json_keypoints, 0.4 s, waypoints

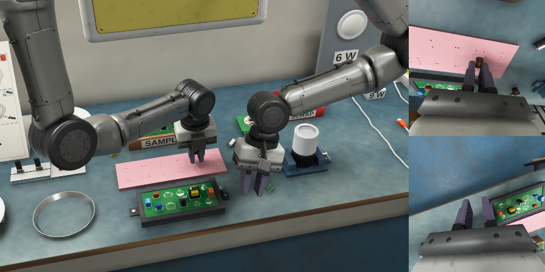R -92 -144 926, -28 23 -93, 13 97 20, 22. L 106 -64 864, 1 -1 -100, 0 -100 1, 11. Base. Camera -817 129 1703, 75 -17 -64, -23 -97 0
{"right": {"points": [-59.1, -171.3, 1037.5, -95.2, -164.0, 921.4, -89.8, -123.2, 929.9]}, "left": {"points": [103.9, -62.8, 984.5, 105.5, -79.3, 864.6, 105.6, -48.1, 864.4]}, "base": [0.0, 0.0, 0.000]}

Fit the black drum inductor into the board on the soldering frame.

{"right": {"points": [103.4, -146.5, 1056.6, 36.3, -114.8, 960.0, 50.4, -77.1, 971.7]}, "left": {"points": [44.9, 30.6, 1013.0, 74.7, -6.0, 902.2, 81.3, 12.7, 899.6]}}
